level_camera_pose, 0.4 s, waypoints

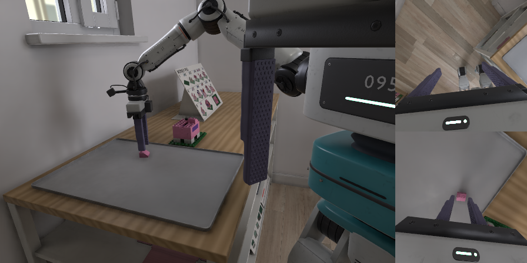R -206 336 815, 0 100 1, 3 -1 100, 42. L 88 123 159, 0 100 0, -48 0 88, 128. Base. Camera 386, -1 34 94, 100 3 0
R448584454500600501503499600042 L522531290500600500452500588128 B500500500

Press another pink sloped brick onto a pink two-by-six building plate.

R448585454
